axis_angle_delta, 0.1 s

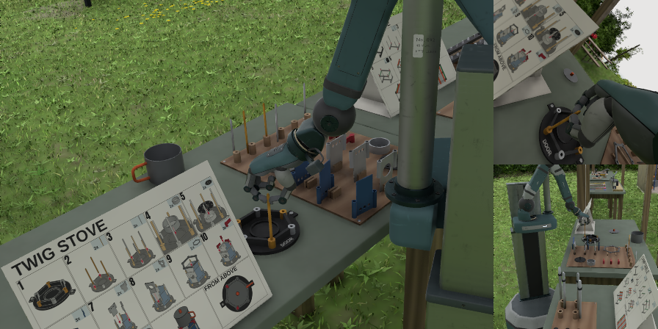R 20 463 105, -1 10 -99, -5 99 10, 0, tips 18 37 106, 20 52 107, 6 44 66. Base. Camera -865 66 737, 78 38 -49, 39 -92 -10

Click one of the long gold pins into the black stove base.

position: 0.0 0.0 -0.6; thumb: 0.3 1.6 -0.9; index: 0.3 -1.5 -1.1; middle: 0.0 0.1 -0.2
base: 0.0 0.0 0.0
